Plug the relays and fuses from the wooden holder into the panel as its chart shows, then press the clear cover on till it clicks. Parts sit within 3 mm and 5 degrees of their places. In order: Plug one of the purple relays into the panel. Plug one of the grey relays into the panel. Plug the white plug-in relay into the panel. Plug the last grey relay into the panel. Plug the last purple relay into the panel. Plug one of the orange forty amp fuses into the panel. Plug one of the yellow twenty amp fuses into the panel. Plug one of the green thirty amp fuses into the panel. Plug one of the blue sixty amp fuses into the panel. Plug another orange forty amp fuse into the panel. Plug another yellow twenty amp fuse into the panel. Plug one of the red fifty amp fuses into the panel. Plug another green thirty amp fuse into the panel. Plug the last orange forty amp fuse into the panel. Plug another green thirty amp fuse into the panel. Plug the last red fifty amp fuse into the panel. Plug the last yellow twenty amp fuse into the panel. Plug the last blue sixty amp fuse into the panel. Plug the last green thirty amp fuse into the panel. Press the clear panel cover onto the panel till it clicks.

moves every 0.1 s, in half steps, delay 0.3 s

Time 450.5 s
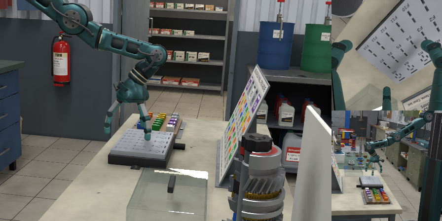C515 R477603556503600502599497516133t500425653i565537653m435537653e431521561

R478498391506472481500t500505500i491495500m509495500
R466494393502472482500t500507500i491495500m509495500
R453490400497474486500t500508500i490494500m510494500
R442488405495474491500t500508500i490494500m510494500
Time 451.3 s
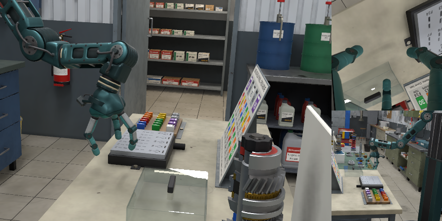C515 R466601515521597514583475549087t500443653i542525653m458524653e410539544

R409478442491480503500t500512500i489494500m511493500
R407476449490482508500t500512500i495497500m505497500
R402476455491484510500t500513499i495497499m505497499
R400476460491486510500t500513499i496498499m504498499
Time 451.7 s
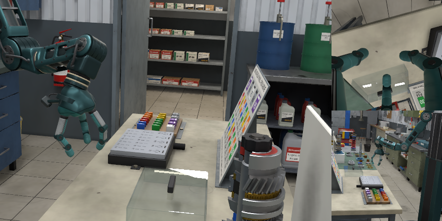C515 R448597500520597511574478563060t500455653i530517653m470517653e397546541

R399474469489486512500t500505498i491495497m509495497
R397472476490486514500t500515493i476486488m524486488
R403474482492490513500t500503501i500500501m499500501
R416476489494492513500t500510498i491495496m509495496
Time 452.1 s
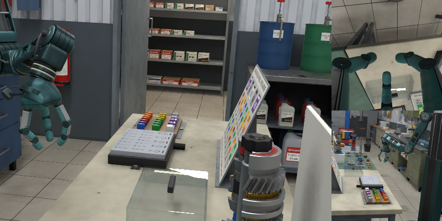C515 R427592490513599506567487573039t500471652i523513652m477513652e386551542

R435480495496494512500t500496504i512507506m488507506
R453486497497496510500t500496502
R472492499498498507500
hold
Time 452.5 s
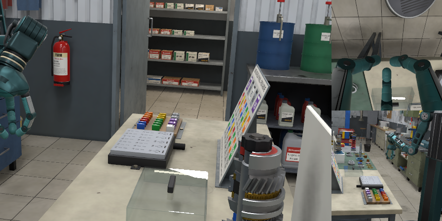C515 R407586487504600501562497578015t500480650i512507648m488507648e377554545

Rm498501500
hold
hold
B500500505
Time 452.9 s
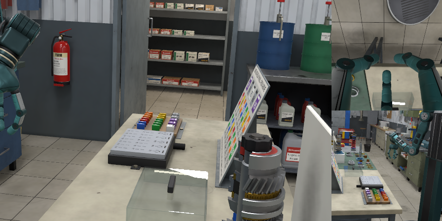C515 R401585486500600500561500579034t500475652i522512653m478512653e375555547

B500500517
R500500500 B501500534
B502500549
R503500501 B502500560
R503500503 B502500568
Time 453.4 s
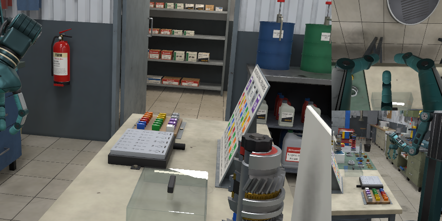C515 R403585488500600500560500580035t500474652i522513653m478513652e375555547

B502500570
B502500568
B501500561
B501500550
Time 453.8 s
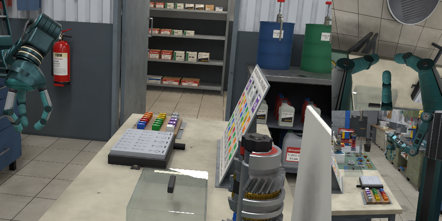C515 R416585499500600500545500589035t500474652i522513653m478513652e378555553

B501500536
R499500498 B501500520
B503500509
R499500498 B509500511
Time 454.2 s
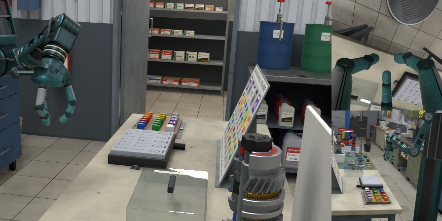C515 R426585514500600500528500596035t500474652i522513653m478513652e379555560

B519500522
B530501536
B539502548
B547503558
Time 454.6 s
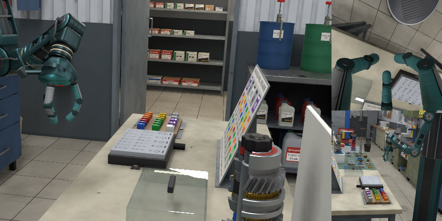C515 R429585519500600500524500597035t500474652i522513653m478513652e381555563

B554503565
B559504570
R499500504 B562504575
B564505577
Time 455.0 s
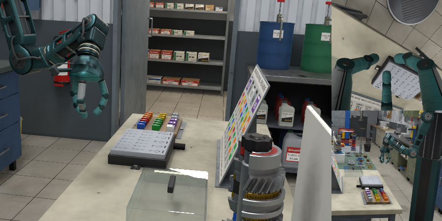C515 R448585540500600500510500599035t500474652i522513653m478513652e393555577

B564505577
B561504573
R498498501 B557504567
B552503563
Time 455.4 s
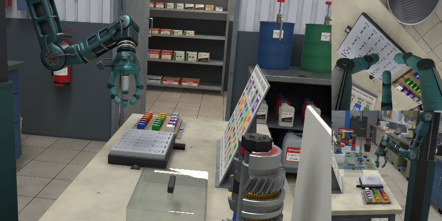C515 R471585579500600500488500599035t500474652i522513653m478513652e409555604

B545503554
B537502544
B528501532
R498498494 B517501520
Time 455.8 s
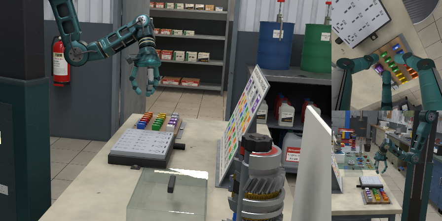C515 R485585621499600500468500595035t500474652i522513653m478513652e419555632

B507501509
R499500490
hold
hold
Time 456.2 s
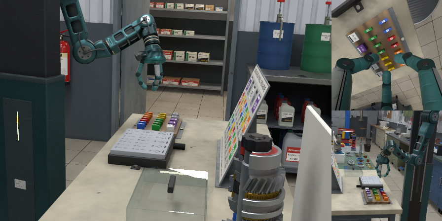C515 R488585643499600499458500591035t500474652i522513653m478513652e422555646

hold
hold
R508500499 B500500500
R518500492
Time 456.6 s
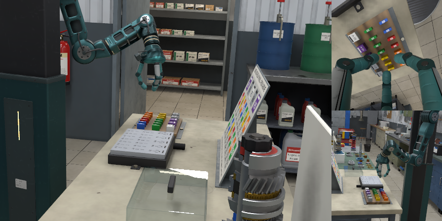C515 R488585642500600500458500591035t500474652i522513653m478513652e422555646

R534502482500502500500
R552504478
R569510474500504500500
R581520470500506500500
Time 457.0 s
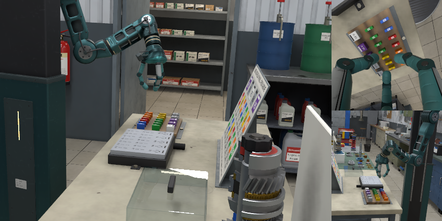C515 R490585642500600500458500591035t500474652i522513653m478513652e423554646

R576534470
R564544472499504498500
R540548482
R522546490
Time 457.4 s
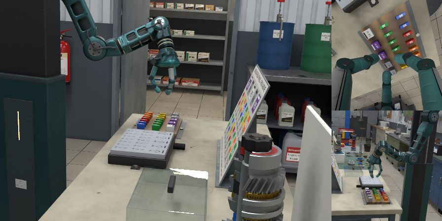C515 R503587636499600500460500592035t500474652i522513653m478513652e435550646

R508534497
R503522501
hold
R500504500
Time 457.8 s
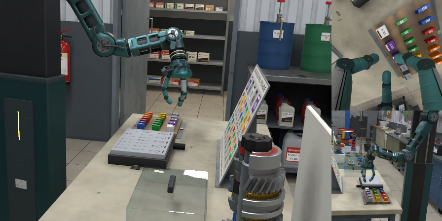C515 R513597632499600500462500593035t500474652i522513653m478513652e442547644

hold
hold
Rt500510500i510506500m509495500
Rt500512500i514508500m510494500
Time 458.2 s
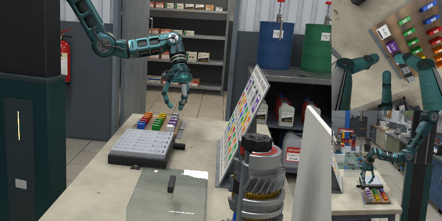C515 R514600632500600500462500593035t500474652i522513653m478513652e442547644

Ri513508500
hold
Rt500501500
hold
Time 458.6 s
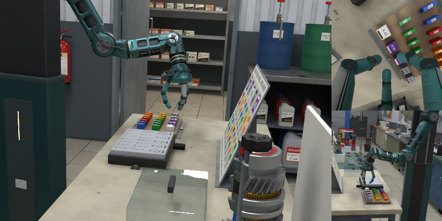C515 R514600632500600500462500593031t500482653i529517653m483510653e441547644

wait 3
R500508500
R500518500
R499534498
R499546498
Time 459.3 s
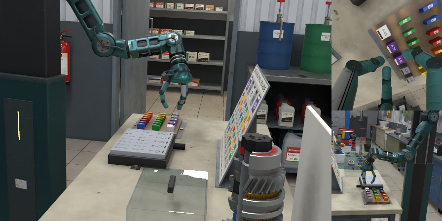C515 R514600632500600500462500593031t500486653i537521653m488507652e441547644

R499552498
R500550500
R500544500
R500534500
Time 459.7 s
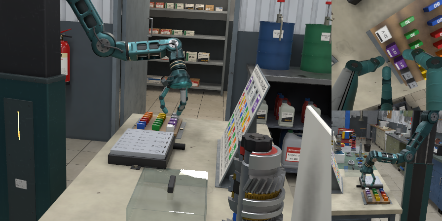C515 R514607632499600500462500593031t500486653i537521653m488507652e441547644

R498522501
R500512500499502498500
R498506501
R500502500
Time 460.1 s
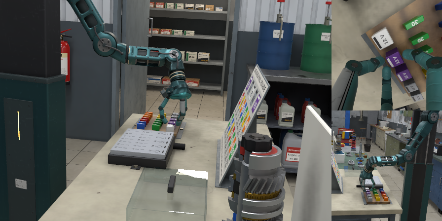C515 R514617632499600500462500593031t500486653i537521653m488507652e443546644

hold
hold
Rt500503500i497498500m502499500
R501498502t500505500i495497500m504497500
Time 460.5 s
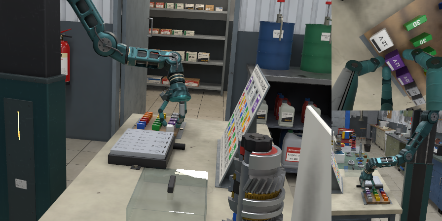C515 R513618632500600499463501593031t500486653i537521653m488507652e443546644

Rt500505500
Rt500505500i495497500m505497500
Rt500501500i499499500m505497500
R500498500t500501499i498499499m503498499
R500492500t500514492i480489493m517490488
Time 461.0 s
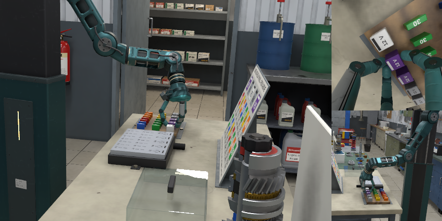C515 R514618632500600499463501593022t500491653i533519653m491505653e443546645

R500484500t500527481i464479480m531482471
R500470500t500534472i454474468m538478456
R499454496t500533474i455474469m538478458
R496440482
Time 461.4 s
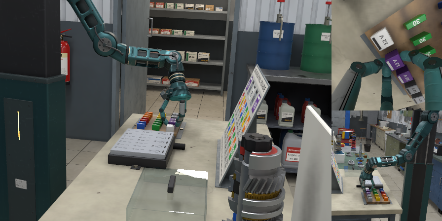C515 R514617632500600500463501593017t500493652i531518652m494503652e443546645

R493436460
R489452430
R485472406
R482488392
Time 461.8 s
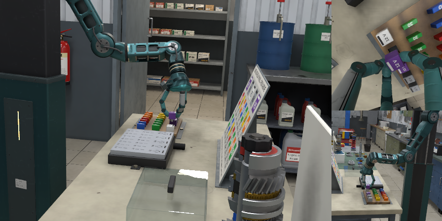C515 R513606629500600499463501593015t500495651i530518652m495503651e441547644

R481496388
R481500388
R482500390
R482498390
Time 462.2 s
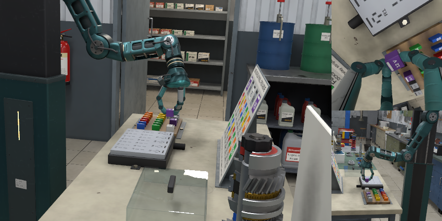C515 R510601609500600500463500593014t500495651i530518652m495503651e439548637

R482498390
R483498388
R482500390
R483500394
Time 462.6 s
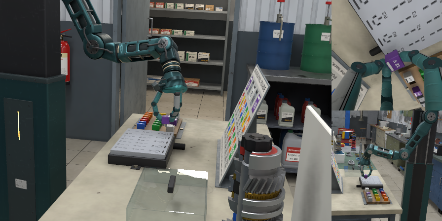C515 R506601585500600500463500593014t500495651i530518652m495503651e439547628

R482500398
R484502410
R488508426
R491518448
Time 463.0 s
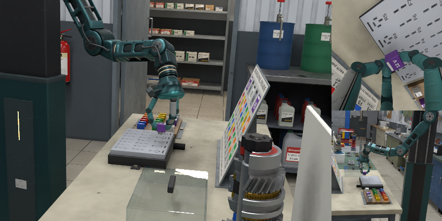C515 R503601562500600500463500593014t500495651i530518652m495503651e441543616

R493526468
R497526486
R501516496
R500508500
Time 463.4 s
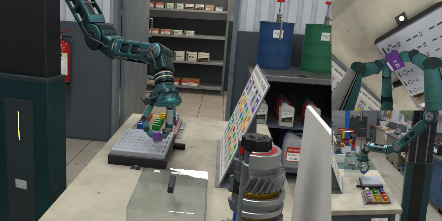C515 R500604547500600500463500593014t500495651i530518652m495503651e443537606

hold
hold
hold
R500504500504498501500
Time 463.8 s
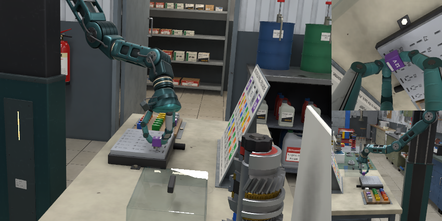C515 R500607546500600500463500593014t500495651i530518652m495503651e444535604

R500508500507498502500
R499510498505500502500
R500510500
R500510500
R500510500
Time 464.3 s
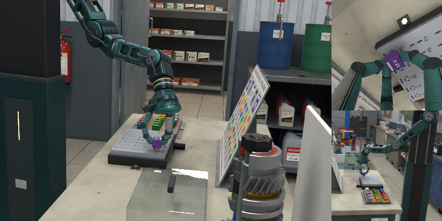C515 R500608546499600502462498592014t500495651i530518652m495503651e445533603

R498512501
R498514501
R498516501i456475470
R499520503
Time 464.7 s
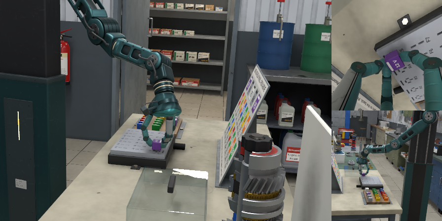C515 R500610546499600503462497593014t500495651i530518652m495503651e447532602

R499522503
R499524503
R499526503i456475471m537479459
R498530505
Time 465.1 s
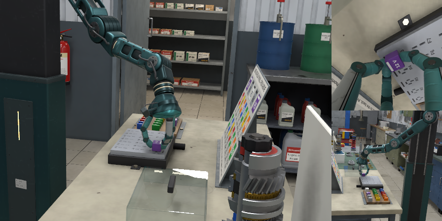C515 R500611546499600503462497593014t500495651i530517651m495503651e448530601

R498530505
hold
R499516503
R499508503
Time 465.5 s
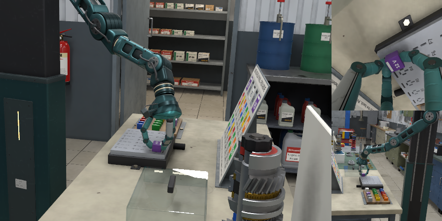C515 R500612546499600503462497593014t500495651i530517651m495503651e449528600

R499504503
R499500503
R499498503
hold
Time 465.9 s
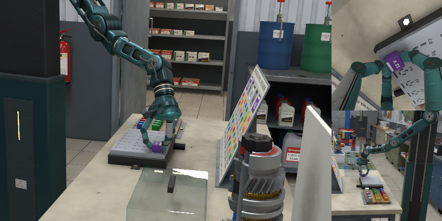C515 R500612546499600503462497593014t500495651i530517651m495503651e448529600

hold
Rt500515490i472484487m524486480
Rt500491502i513508500m493504502
Ri515509499
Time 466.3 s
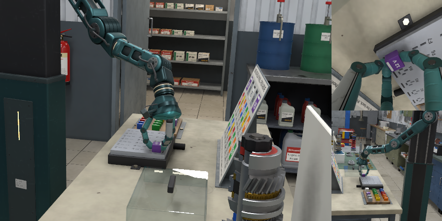C515 R500612546499600503462497593014t500495651i530517651m495503651e447531601

Ri515509499
Ri506503500m492504502
Ri496498501m497502500
Ri493496501m500500499
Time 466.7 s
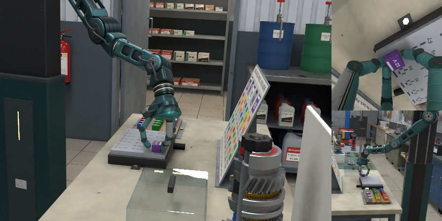C515 R500612546499600503462497593031t500487652i541523651m490506652e447531601

Ri494496501m502499499
hold
hold
hold
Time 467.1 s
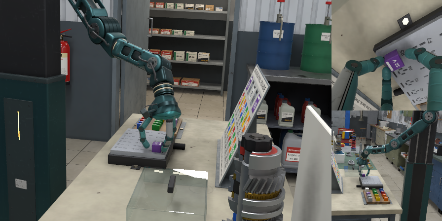C515 R500612546499600503462497593034t500486653i539523652m487508652e447531602

R499492498
R500482500
R499466504
R501456516
R507460546
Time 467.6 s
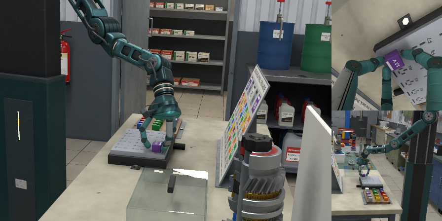C515 R500611546499600503462497593031t500486653i537521652m488507652e447531602

R511474576
R515488599
R518496608
R518500610500500500500
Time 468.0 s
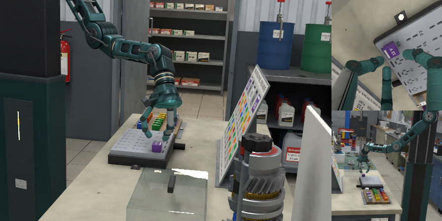C515 R501603550499600503462497593031t500486653i537521652m488507652e444537607

R518502608
R517502606500500500500
R518502608
R518500608500500500500
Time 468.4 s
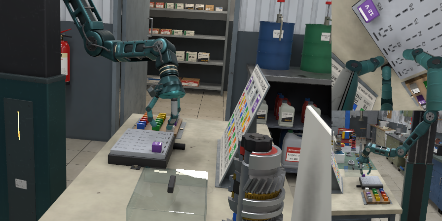C515 R504601572499600502462498593031t500486653i537521652m488507652e440544620

R516500609
R518502608500500500500
R518502610
R518500608500500500500
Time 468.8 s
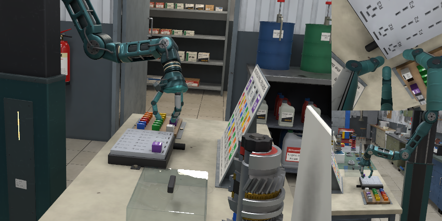C515 R508602596500600501462499593031t500486653i537521652m488507652e438548630

R518500608
R518500608
R517500606500500500500
R516502602
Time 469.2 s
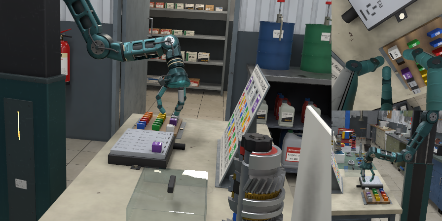C515 R511602619500600501462500593031t500486653i537521652m488507652e439548639

R515508594
R511524576
R509540556
R505550532500500500500
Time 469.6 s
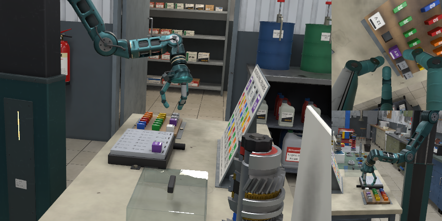C515 R515602642500600500463500593031t500486653i537521652m488507652e443546648

R501550510
R500544500
R499534498
R500522500
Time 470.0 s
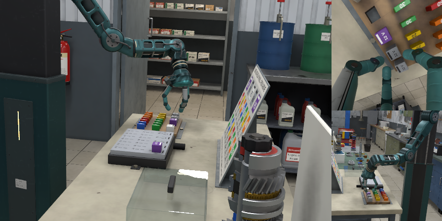C515 R517610654500600499463500593031t500486653i537521652m488507652e447542654

R502514499
hold
hold
hold
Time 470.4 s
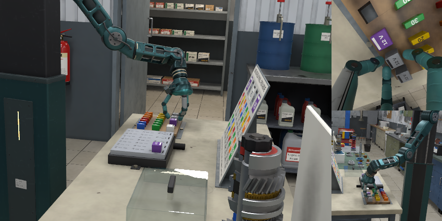C515 R517617655500600500463500593031t500486653i537521652m488507652e449541655

hold
R498500501t500505500i496498500m504498500
hold
R498500501t500506500i496498500m504498500
Rt500506500i496498500m504498500
Ri496498500m504498500
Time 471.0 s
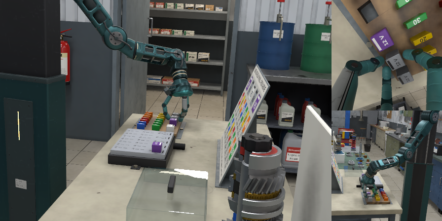C515 R517618654500600500463500593029t500487653i536521652m488507652e449541655

Ri501500500m504497500
R500494500t500514491i482490494m517490488
R500484500t500527480i465480482m531482471
R500468500t500535470i455474469m539478455
